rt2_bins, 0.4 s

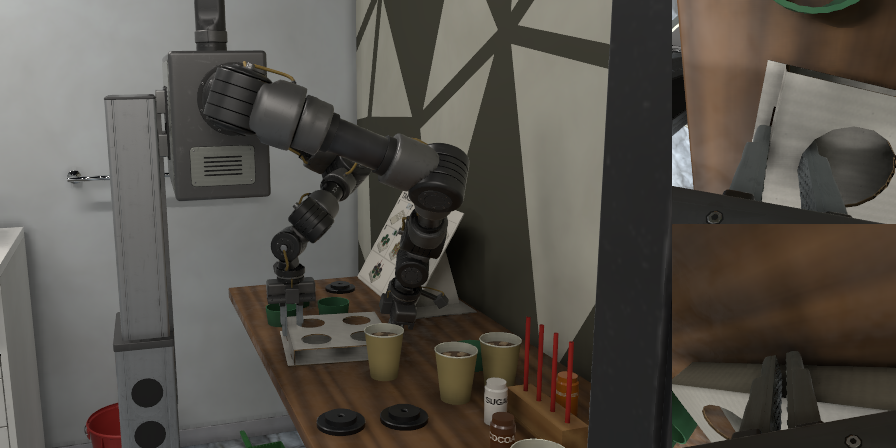R 430 3 24, -8 43 -90, -15 -89 -42, 7. L 217 105 25, 0 0 -100, 99 -10 0, 23. Base. Camera -91 -1553 614, 24 95 -20, 97 -25 -1

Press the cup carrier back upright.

0 128 128 128 128 128 128 236 128 128 128 128 129 127 158 128 128 128
